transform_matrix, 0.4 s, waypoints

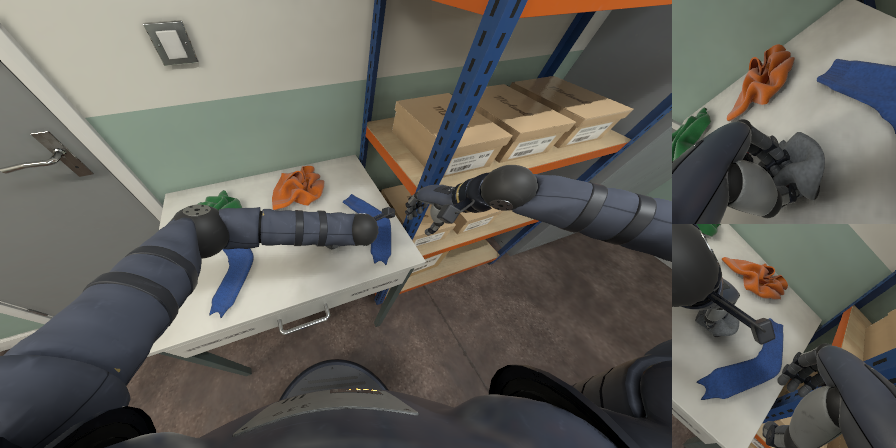R 458 -250 964, 0 0 -100, 91 42 0, 44, tips 15 17 124, 21 76 125, 4 76 125, -13 77 122, -27 79 109. L 523 -48 826, 6 3 -100, -89 -45 -7, 11, tips 15 -33 125, 21 -60 125, 4 -59 125, -12 -53 122, -28 -52 110. Base. Head -5 52. Camera 124 -6 1408, 61 -5 -79, -9 -100 0
right matrix: -0.418 0.908 0.002 0.458 0.908 0.418 0.001 -0.250 0.000 0.002 -1.000 0.964; gripper: 0.044; thumb: 0.015 0.017 0.124; index: 0.021 0.076 0.125; middle: 0.004 0.076 0.125; ring: -0.013 0.077 0.122; little: -0.027 0.079 0.109
left matrix: 0.454 -0.889 0.061 0.523 -0.891 -0.453 0.031 -0.048 0.000 -0.068 -0.998 0.826; gripper: 0.011; thumb: 0.015 -0.033 0.125; index: 0.021 -0.060 0.125; middle: 0.004 -0.059 0.125; ring: -0.012 -0.053 0.122; little: -0.028 -0.052 0.110
base: 0.000 0.000 0.000
head: -0.088 0.907

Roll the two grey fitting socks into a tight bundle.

right matrix: -0.418 0.908 0.001 0.459 0.908 0.418 0.001 -0.250 0.001 0.001 -1.000 0.963; middle: 0.004 0.077 0.125; little: -0.027 0.078 0.110
left matrix: 0.448 -0.894 0.029 0.521 -0.894 -0.447 0.021 -0.052 -0.005 -0.035 -0.999 0.823; gripper: 0.000; thumb: 0.015 -0.043 0.124; index: 0.021 -0.061 0.125; middle: 0.004 -0.060 0.125; ring: -0.012 -0.048 0.122; little: -0.028 -0.049 0.110
head: -0.086 0.907
